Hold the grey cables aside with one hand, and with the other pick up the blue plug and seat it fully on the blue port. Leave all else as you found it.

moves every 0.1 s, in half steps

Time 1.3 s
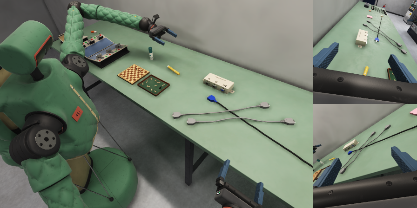C546 R555658313548513587578538451110e430727253 L507646523571525434432499426110e347609591

R497498499 L497496499
R497492499 L497492499
R497480499e503484503 L497480499e509486503
R497466497e503468503 L497464497e509470503
R497452497e505456503 L497450497e509458503
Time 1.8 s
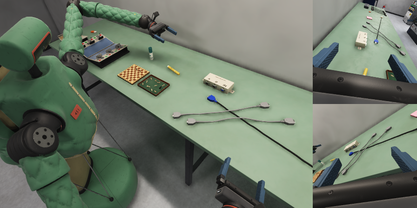C546 R555653313548513587578538451110e430724253 L507641523571525434433499426110e347605591

R497448499e509454501 L497446497e509458501
R499450498e507456502 L497450499e509460501
R499452498e505456503 L497452499e509460503
R499454498e503456503 L497452499e509460503
R497456499e503458503 L497454499e511460502
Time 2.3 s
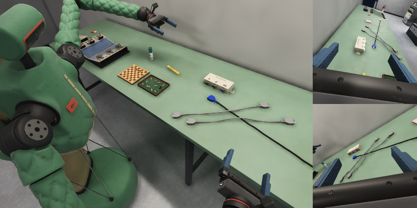C546 R555640313548513587578538451110e431712253 L507629523571525434433499426110e347594591

R497460497e503460503 L497456499e511462502
R497458497e503460503 L497458497e511464502
R497464499e500464506 L497464497e512466504
R497480499e498476507 L497478499e512480504
L497492499
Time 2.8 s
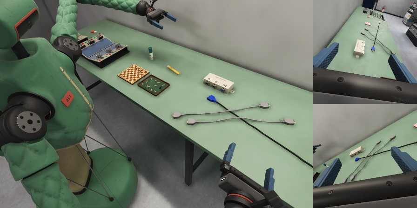C546 R555633313548513587578538451110e430702253 L507621524571525434433499426110e347584591

hold
hold
hold
hold
hold
Le511524507
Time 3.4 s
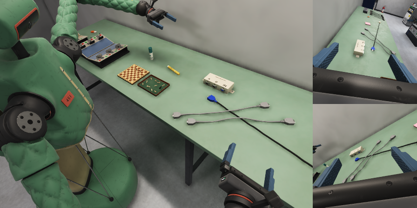C546 R555633313548513587578538451110e430702253 L507621523571525434433499426110e347584591

Le505532509
Le509532508
Le509530508
Le507530508
Le509530508
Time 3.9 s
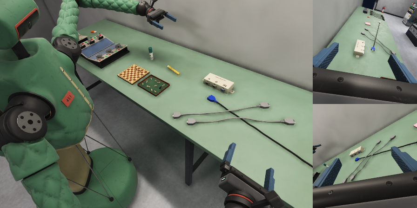C546 R555633313548513587578538451110e430702253 L507621524571525434433499426110e346591593

Le509530508
Le511530507
Le513532506
hold
Le510526505
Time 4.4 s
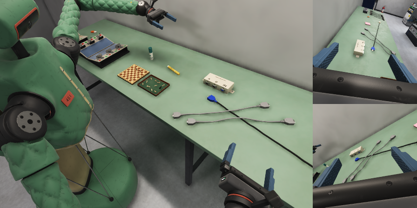C546 R555633313548513587578538451110e429702253 L507621524571525434433499426110e346598594

Le510530505
Le508530506
Le510528505
Le510528505
Le512526504
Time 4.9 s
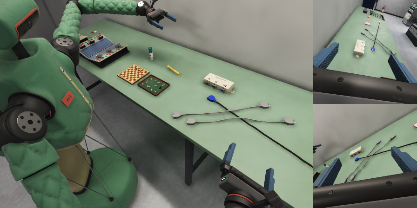C546 R555633313548513587578538451110e430702253 L507621524571525434433499426110e346605594

Le514526504
hold
Le509520503
Le514528504
hold
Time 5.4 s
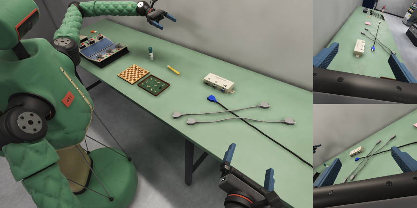C546 R555633313548513587578538451110e430703253 L507621523571525434433499426110e346610595

Le512524504
hold
Le512524504
Le510522505
hold
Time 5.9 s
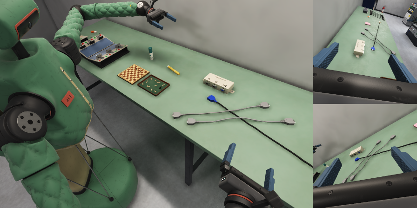C546 R555633313548513587578538451110e430702253 L507621523571525434433499426110e346616595

hold
hold
R498500501498500501500 L502496493496498501500
R497502505497502503500 L507496489488496502500
R498504511493502504500 L515498482480494505500
R495506516491502505500 L520498478475492506500
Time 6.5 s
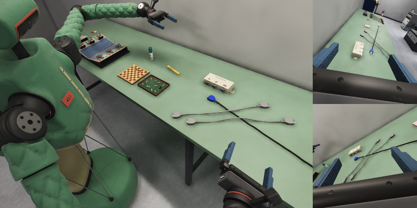C546 R555634315549516586577538449110e430701252 L509621522573521434435491425110e348616595

R495508523488504508500 L525500473469490508500
R494512527485504511500 L526500470465490510500
R492512532483504512500 L527500468464488512500
R493514536483506512500 L528500470465488514500
R492516539481508513500 L527502468467488513500
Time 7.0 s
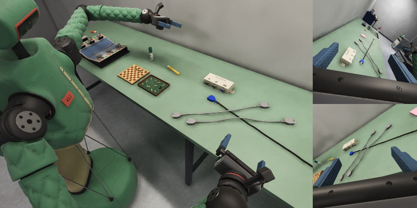C546 R554637323550532581571538441110e431694247 L516622514577509437444462426110e356617596

R492516539481508513500 L527504468467488515500
R492514539481506513500 L526504466468488517500
R492516539482506515500 L526506466468488517500
R491516541483508512500e533482510 L526508466470486517500
R491516543483508512500 L526508466470486518500
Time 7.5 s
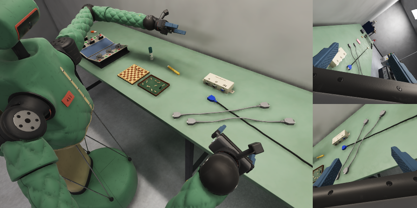C546 R553642334550551570562535430110e437687245 L524625506583504445461433437110e367618597

R491516543483508512500 L526508464471488520500
R491516543483510512500 L527510461472488522500
R490518546483510512500 L527512461472486524500
R490520546481510513500e528492514 L527514461474486524500e566510495
R489520550480510511500e547490533 L526516459475486525500
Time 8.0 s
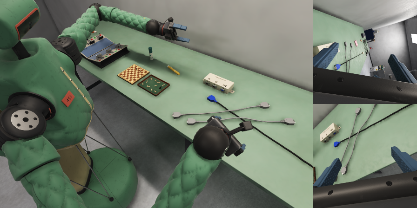C546 R551648347549567556552530420110e446683248 L531628497588508453482414452110e380617597

R489518550482510510500 L529524454472484529500
R491522554483512512500 L533528449471484533500e589516489
R492522551483512512500 L531518454477486531492
R489522554484512510500 L526518458481484530500
R487522555484514508500 L521524457483484531490
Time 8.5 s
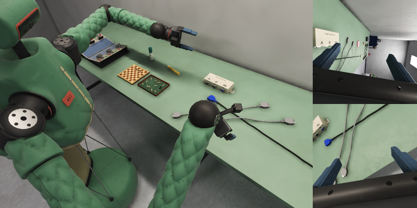C546 R549654361546579540540521411110e458681258 L540635486590523462513405473102e398620594

R488524557484514508500 L523524454485484530500
R489526556484514510500 L524526454486484532491
R491528554486514509500 L525528456488484534500
R489528556487514506500 L523528454491482535492
R489530556489514506500 L520528453494482534500e595490462
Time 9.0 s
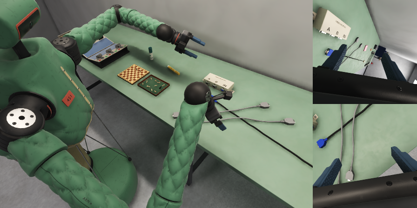C546 R547662376544587522527511404110e469680272 L546643475584545471544411489077e419621587

R489528554489514506500e539482540 L519528456496482533491
R489530554491514503500e539466529 L519528456497482535500
R491532549491514503500e536462526 L516528459499480534496
R489536550492514503500e534470531 L516528459501480534500
R491534549494514502500e534466531 L514530459503480535500
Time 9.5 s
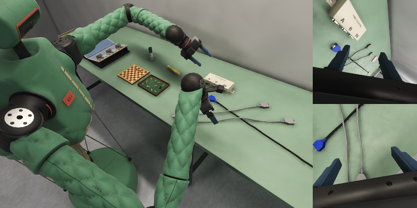C546 R545671391543590508513503401110e479673280 L552652464571569483570428501064e440617576

R490536546496514501500e528480533 L512532460505480534500
R493532541498512501500e524484532 L512528462507478533500
R492530532498510501500e520482523 L511528465508478531500
R496520525500508500500e515486520 L509528465508478531500
R495516516500506500500 L507528466508478531500
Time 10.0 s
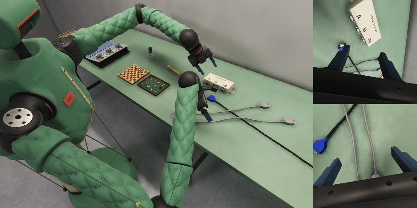C546 R544680401543590501503500400110e484667286 L555661454549587499587452513064e461615561

R495510510 L508526468510478530500
R496504506500502500500 L507526470512476530500
L507526470512476530500
L505526471511476528500
L503524472513476527500
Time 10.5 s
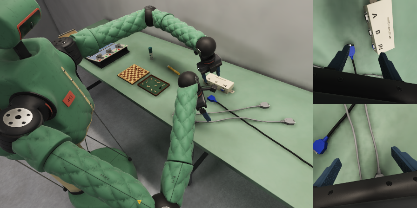C546 R544682403542591500501500400110e485668287 L557669447521596516592475528064e476614544

L503524472513474527500
L504524473513474525500
L502526474513474525500
Re499506503 L501524477513474525500e544498424
Re499506503 L499522477512476523500e538480426
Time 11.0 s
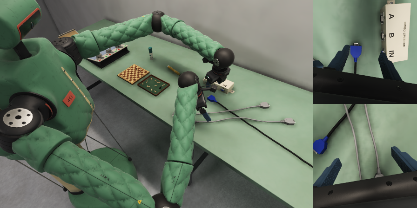C546 R544682403542591500501500400110e485668287 L558676440492595529587493548064e488615526

L499516479511478520500e534476432
L499512485507484515500e526482445
L499508490504490511500e521490455
L499502496502494506500e513496470
hold
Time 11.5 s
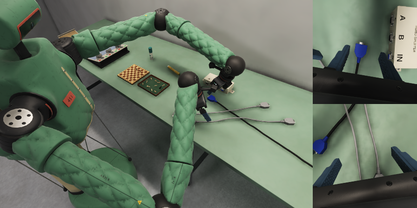C546 R544682402543591500501500400110e485668287 L559680436476591533581500559064e493609516

hold
hold
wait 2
L498496501
R497496499 L498494501
hold
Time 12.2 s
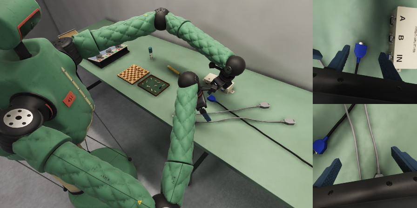C546 R544682402542591500501500400110e485669287 L559680437476591533581500559064e492608516

hold
R498496501 L496496499
hold
R500502500500500500495
R504512501
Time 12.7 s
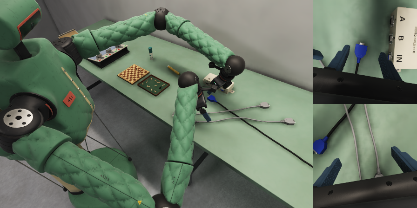C546 R544683402542591500501500400110e485669287 L558679437476591533581500559064e492608516

R510522499500502500500
R516532499500504500500
R519534500500504500495
R517532501
R513526500500500500495
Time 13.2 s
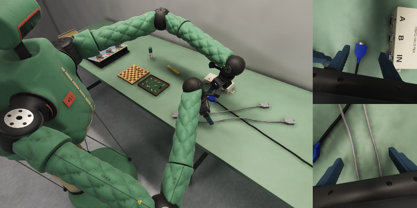C546 R549691402542591499498500400095e484672288 L559680437476591533581500559064e492608516

R508522499
R506514500500500500495
R502506499
R498500501500500500497
R498498501500500500495
